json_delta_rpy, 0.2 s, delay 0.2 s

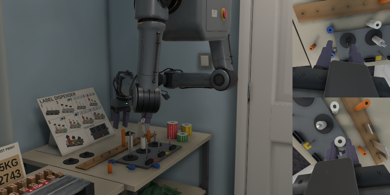R 335 -172 929, 18 16 -97, 92 -37 11, 22. L 346 24 949, 16 -1 -99, -32 -95 -4, 40. Base. Camera -547 1247 1347, 52 -84 -18, -85 -52 -2

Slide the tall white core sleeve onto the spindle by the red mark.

{"right": {"position": {"x": -9.6, "y": -15.9, "z": 4.4}, "rotation": {"roll": 13.1, "pitch": -5.7, "yaw": -8.3}, "grip": 0.01}, "left": {"position": {"x": 9.8, "y": -38.9, "z": -14.8}, "rotation": {"roll": -0.8, "pitch": -0.1, "yaw": 3.0}}}
